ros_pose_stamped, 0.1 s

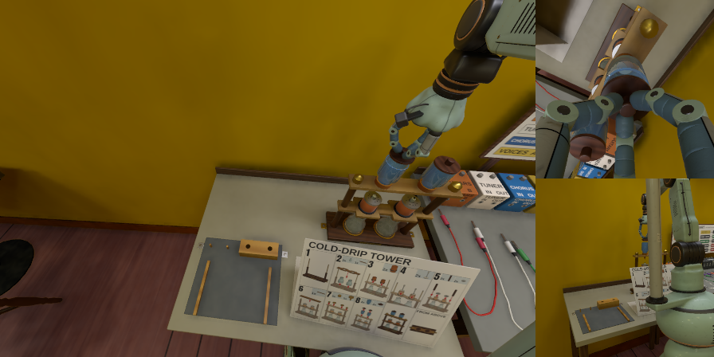R 438 -61 1159, 2 1 -100, 100 0 2, 10, tips 0 -10 145, 12 7 146, -12 7 146. Base. Head 6 52. Camera 48 218 1516, 61 6 -79, 10 -99 0
pose: {position: {x: 0.4381, y: -0.0609, z: 1.1593}, orientation: {x: 0.706, y: 0.708, z: 0.009, w: 0.005}}
gripper: {position: 0.0097}
thumb: {thumb_x: 0.0000, thumb_y: -0.0104, thumb_z: 0.1454}
index: {index_x: 0.0123, index_y: 0.0072, index_z: 0.1458}
middle: {middle_x: -0.0121, middle_y: 0.0070, middle_z: 0.1457}
base: {forward: 0.0000, left: 0.0000, turn_left: 0.000}
head: {pan: 0.104, tilt: 0.908}

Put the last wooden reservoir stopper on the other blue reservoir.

pose: {position: {x: 0.4382, y: -0.0609, z: 1.1503}, orientation: {x: 0.706, y: 0.708, z: 0.011, w: 0.006}}
gripper: {position: 0.0089}
thumb: {thumb_x: 0.0000, thumb_y: 0.0075, thumb_z: 0.1345}
index: {index_x: -0.0136, index_y: -0.0061, index_z: 0.1278}
middle: {middle_x: 0.0129, middle_y: -0.0063, middle_z: 0.1286}
